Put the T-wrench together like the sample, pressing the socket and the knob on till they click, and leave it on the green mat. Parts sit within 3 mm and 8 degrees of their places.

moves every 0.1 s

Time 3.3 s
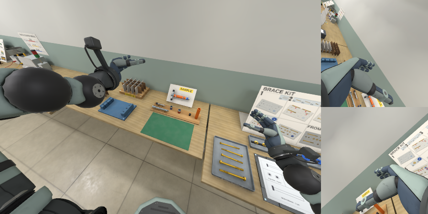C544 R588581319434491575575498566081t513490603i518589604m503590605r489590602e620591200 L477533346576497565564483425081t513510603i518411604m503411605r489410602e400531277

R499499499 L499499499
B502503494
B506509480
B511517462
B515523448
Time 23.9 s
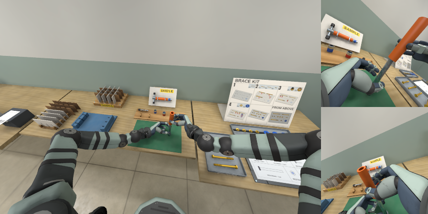C544 R515612343412531535538501593016t513524604i517552605m503553605r490550601e603563279 L512637345596517478478501403026t512480604i520442605m505441605r491466555e409595303

R499499500496500499500
R497500499499500494500
R497500499500500495500r500500501
hold
hold
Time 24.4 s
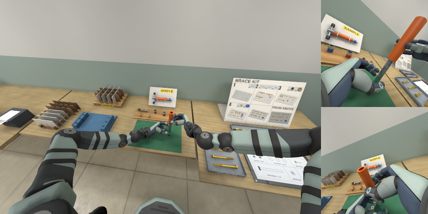C544 R515612343413536534538502593016t512524604i517552605m503553605r489550602e602559280 L513637345596517478478501403026t512480604i520442605m505441605r491466555e409595303

Rr500498500
L500499499
R500501499 L497499500
R500503499 L494498501t500502500i500498500m500498500
R500506498 L488497502
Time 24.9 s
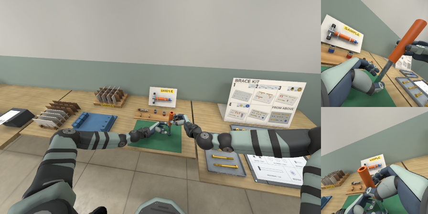C544 R515612343413536534538502593016t512524604i517552605m503553605r489549603e602559280 L512637345596517478478501403026t512480604i520442605m505441605r491466555e408594302

R500509498500500499500 L483496502
R500513499 L480495504501501501500t501503500i500497500m500498500
R500515499 L480494506502502503500m500498500e488492493
R500515499499500500500r500498499e499515504 L482494509504503506500
R500514499 L486493511506505509500
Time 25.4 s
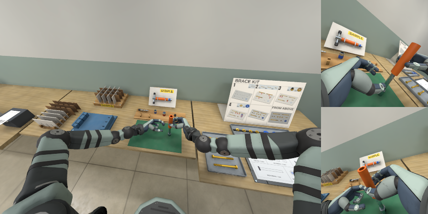C544 R515620343414537534538503593016t512524604i517552605m503553605r489549603e601565282 L501634349595523477475503403033t513484604i520437605m505438605r491466555e403590299

R500515499 L489493512508506511500
R500515499 L491493513509507512500
R500515499 L491493514509507513500
R501515499499500499500 L492493513509507513500
R501515499 L492493513509507513500
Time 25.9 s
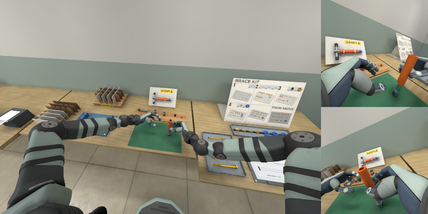C544 R515628343414538534538503593016t512524604i517552605m503553605r489549602e600571284 L496632356585545471463510408034t513484604i520437605m505437605r491466555e403580301

R500513498 L492493513510507513500
R500511498 L491493513510507514500
R500509499 L492493513509507514500
R500507499 L493493513509507513500
R500505499 L494494513509507513500
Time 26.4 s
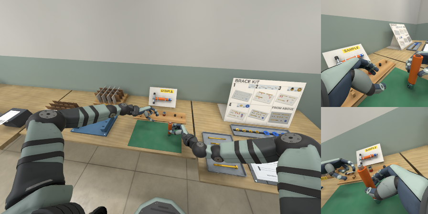C544 R515635343414538534538503593016t512524604i517552605m503553605r489549602e598576285 L490629364564571472447515417034t513484604i520437605m505437605r491466555e408570304

R500503498 L495495514509507513500
L496497515509507513500
L497498515509507513500
Rt501516495i500489497 L499499516509507513500
Rt501512497i500491498m500496499 L501500517509507513500
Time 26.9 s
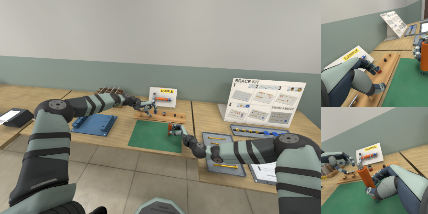C544 R515635343414538534538503593016t512524604i517552605m503553605r489549602e598577285 L487629373541588478433513427034t513484604i520437605m505437605r491466555e418562309

Rt500508498i500494499m500497499r501499500 L502502517510507513500
Rt500503499i500498499m500499499r500499500 L503503517510507513500
Rt500501500i500500499m500499500 L504503518509507513500
Rt500501500m500501500r499500500 L505504519509507513500
Rt500501500r500501500 L505505518509506512500
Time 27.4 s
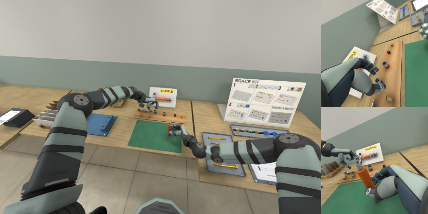C544 R515635343414538534538503593019t512522605i517553605m503554605r489549603e598577285 L488631384516598491421507439034t513484604i520437605m505437605r491466555e434560313

Rt500501500i500501500 L504504515508506511500
Rt500499499i499503500m500502500r500504500 L503502512507505509500
Rt500495499i499508500m500506500r500507500 L502501508505503506500
Rt500492500i500510500m500508500r500509500 L501501504503502504500
Rt500494500i501507500r501508500 L501500501502501502500
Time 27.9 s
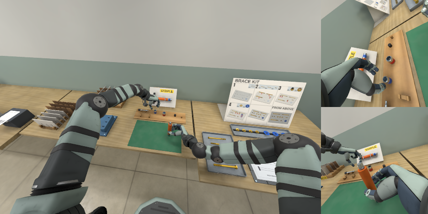C544 R515635343414538534538504593029t512518604i517560605m503560605r489556603e598577285 L489633391500600500416501446034t513484604i520437605m505437605r491466555e444562315

Ri501503500r500507500
hold
Rt501500500
hold
R500500499501500501500
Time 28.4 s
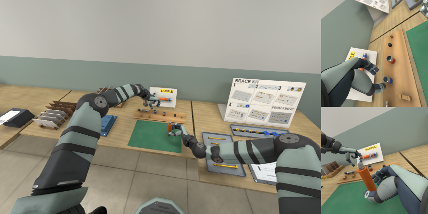C544 R515635343414538534538504593036t512515604i518563605m503563605r489563603e598577285 L489633391500600501416501446034t513484604i520437605m505437605r491466555e444562315

R500500500501500502500
R499501500503500504500
R499501499505500506500
R500501499505500506500
R500501499505500506500
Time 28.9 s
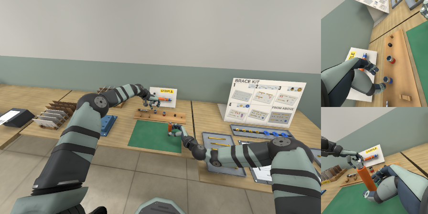C544 R514636343411529535537501593036t513515604i518563605m503563605r489563603e598583285 L489633391500600501416501446034t513484604i520437605m505437605r491466555e444562315

R500501500504500505500
R499500499502500503500
hold
R500499499
hold
Rt500503501i500496500m500496500r501496500
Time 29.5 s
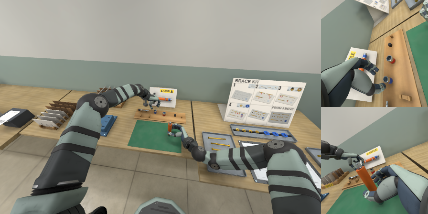C544 R514636343410524536537499593035t513515604i518563605m503563605r489563603e597586285 L489633391500600501416501446034t513484604i520437605m505437605r491466555e444562315

Rt500505501i500495500m500495500r501494500
Ri500495500m500495500r500494500
Rt500506500i500494500m500495500r500494500
Rt500506500i500494500m500495500r500494500
Rt500506500i500494500m500495500r500494500
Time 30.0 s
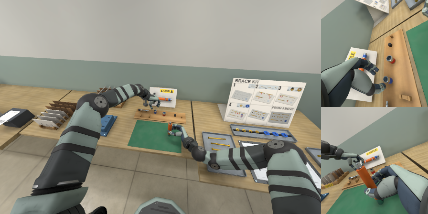C544 R514636343410524536537499593020t513522605i518555606m503555605r490554603e597586285 L489633391500600501416501446034t513484604i520437605m505437605r491466555e444562315

Rt500505500i500494500m500495500r500494499
Rt500505498i500497499m500499499
Rt501515495i500494497m501497498r500498499
Rt502523492i499490496m501496498r500497499
Rt502525491i499488496m501494498
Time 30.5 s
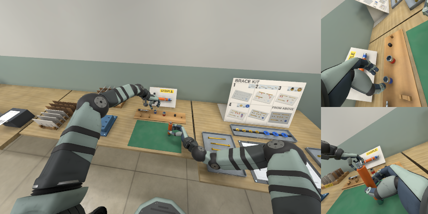C544 R514636343410524536537499593017t513525604i517553605m504554605r489552602e597586285 L489633391500600501416501446034t513484604i520437605m505437605r491466555e444562315

Rm500494498
Rt501522491i500487495
Rr501496499
hold
L499500498
L499502499
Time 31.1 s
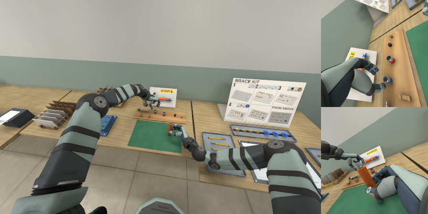C544 R514636343410524536537499593016t513525604i518553605m503554605r490552603e597586285 L489633391500600501416501446034t513484604i520437605m505437605r491466555e444562315

L500504499t500499500i500501500m500501500
L501507498t500494499i500503499m500503499r500500499
L501509498t500497500i500503500m500503500r500500501
L501510499t500497500r501500500
L500511499t500501501i500500501r500500501
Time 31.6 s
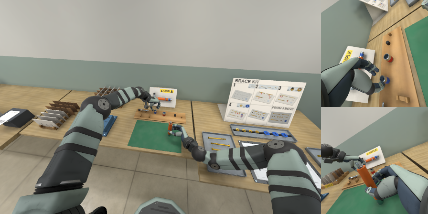C544 R514636343410524536537499593016t513525604i518553605m503554605r490552603e597586285 L490637391500600501416501446028t513480604i520440605m505440605r492466555e445565315

L499511498i500501500
L499509498t500496499i500503499m500503499r500500499
L500508498t499500500i500502500m500501500r500499500
L500506499t500496499i500503499m500502499r500500499
L500503499t500501500i500500501m500500501r500500501
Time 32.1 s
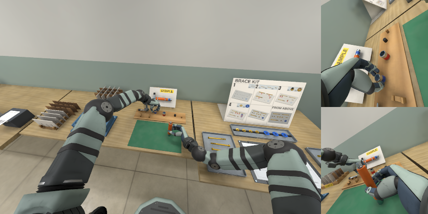C544 R514636343410524536537499593016t513525604i518553605m503554605r490552603e597586285 L490643392500600501416501446023t513479604i520443605m505442605r492466555e445568316

L499501498
Lt500501501
Lt500498501i500503500m500503500
L500499499t500496500i500507499m500506499
Lt500495500i500507499
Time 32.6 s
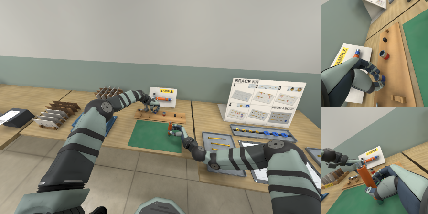C544 R514636343410524536537499593016t513525604i518553605m503554605r490552603e597586285 L490643392500600501416501446018t513477604i520446605m505446605r492466556e445569316

Rt502522492i499487496r500495498 Lt500495500i500506500m500505500
Li500505500m500505500
Lt500501500i500499500m500505500
Lt500497499i499502499m500501499
Lt501491498i499504499m500501499r500500498
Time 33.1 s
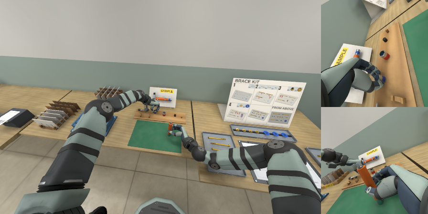C544 R514636343410524536537499593016t513525604i518553605m503553605r489551602e597586285 L490643392500600501416501446014t513476605i520449605m505449605r492466556e445569316

Lt501492498i499504499
Lr500500497
hold
Lt500494499m500502499r500500498
Lr500500498
L499497498r500500498
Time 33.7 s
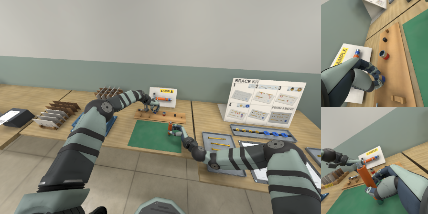C544 R514636343410524536537499593016t513525604i518553605m503553605r489551602e597586285 L490643391500600501416501446013t512475605i520449606m506449605r492466552e445569316

L499494498r500499498
L500489498
L500483497t501493498m499503499r500499499
L502477493500501500500
L505473486500503500500i500504499r500500499
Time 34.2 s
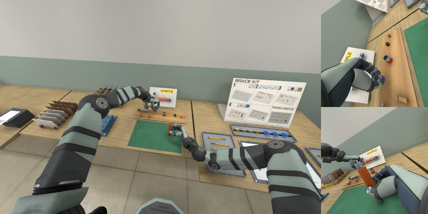C544 R514636343410524536537499593016t513525604i518553605m503553605r489551602e597586285 L491635390500600501415501447013t512474605i520449606m505449605r492465550e444563315

L509471479500504500500m500503499
L513469473500505500500e491472491
L515468469500506500500t501493498
L515468468499506500500i499505498r500499499
L514469469499506500500
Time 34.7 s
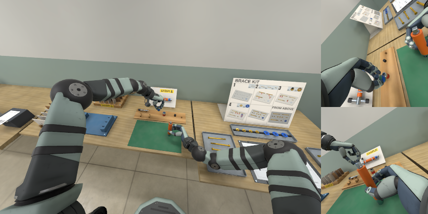C544 R514636343410524536537499593016t513525604i518553605m503553605r489551602e597586285 L497620376500600501411501455012t512474604i521450606m505449605r492465549e439546309

L515470469500506500500
L515472468500506500500
L515476468500505500500
L516481467500505500500
L517485465499505500500
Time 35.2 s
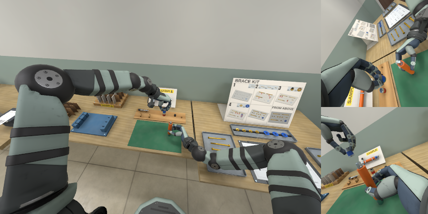C544 R514636343410524536537499593016t513525604i518553605m503553605r489551602e597586285 L507606357500600502406501466012t512474604i520450605m505449605r492464548e437533301

L516488467499505500500
L514490470500504500500
Rt501522492 L511493477500503500500
L506496485
L503497491500501500500
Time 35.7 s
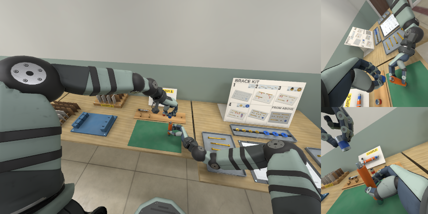C544 R514636343410524536537499593016t513525604i518553605m503553605r489551602e597586286 L513602345500600501404500471012t512474604i520450605m505449605r492464548e438527297

hold
hold
hold
R499500499501500500500 L500501499
L500503498501499500500
R499500498501500499500 L500507497502498500500
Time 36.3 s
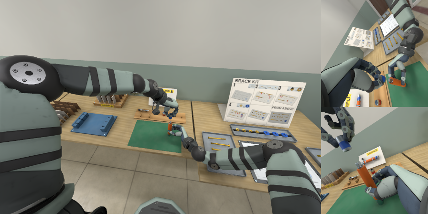C544 R514636343410523537537498593016t513525604i518553605m503553605r489551602e597587286 L513603345500600503405501470012t512474604i520450605m505449605r492464548e438527297

R499499498501500498500 L500510496503498500500e500504504
R499499498501500498500 L500511496503498501500e501505504
R499499498502500499500 L500511497503498501500
L501508497503498500500t502492498
R499499498501500499500 L501504498
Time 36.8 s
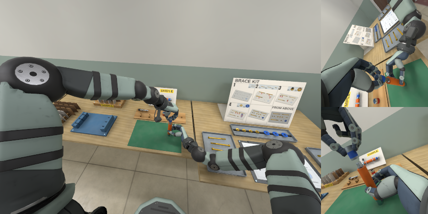C544 R514636343410525537537495593016t513525604i518553605m503553605r489551602e596587286 L514608344499600507406501467012t512474604i520450605m505449605r492464548e438528298

L500501499501499500500
L499500499
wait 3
L499500499
L499501499499500499500
Rt500521492m500494497r501496498 L499502498
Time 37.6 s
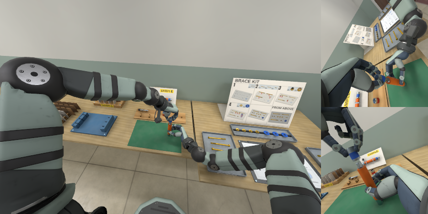C544 R514636343411525537537494593016t513525604i518553605m503553605r489551602e596587286 L514609344499600507406502466012t513474604i520450605m505449605r492464548e438528298

L499502498
L499503498499500500500
R500500499 L499503499
L499504499
L500504499
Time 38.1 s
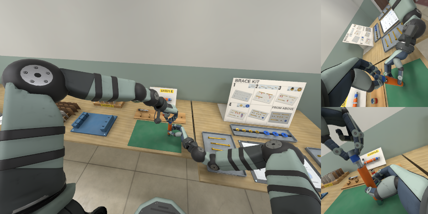C544 R514636343411525537537494593016t513525604i518553605m503553605r490551602e596587286 L513611344500600506406502466012t513474604i520450605m505449605r492464548e438529299

Rt500521493r501497499 L500504499
L499504499
L499502499
hold
hold
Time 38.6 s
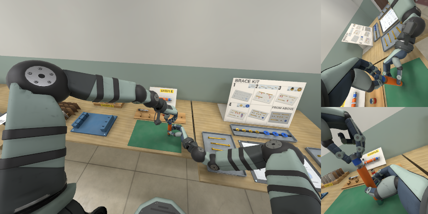C544 R514636343411525537537494593016t513524605i518553605m503553604r490551602e596587286 L513613344500600506406502466012t513474604i520450605m505450605r492464548e438530300

Lt501494499i499504499m500502499
Lt500498500i500501500m500501500
Lt500501500i500499500m500499500
hold
Rm500495498r500498499 Lt500501500i500499500m500499500
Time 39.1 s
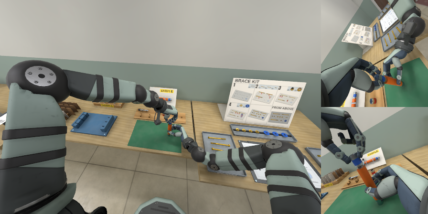C544 R514636343411525537537494593016t513524605i518553605m503553604r490551602e596587286 L513613344500600506406502466015t513476605i521448605m505448605r492464548e438530300

Lt500501500i500499500m500499500
Lt500503500i500497500m500497500
Lt500505500i500494500m500493500r500501502
Lt500503500m500494500r500501504
Li499496500r500501505
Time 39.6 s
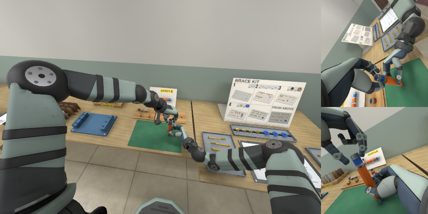C544 R514636343411525537537495593016t513524605i518553605m503553604r490551601e596587286 L513613344499600506406502466025t512480605i521443605m505442605r492465551e438530300

Lr500501504
Lr500501503
Lr500501502
L500498499
L500497499t500499500i500501500m500501500r500500501
L500494499
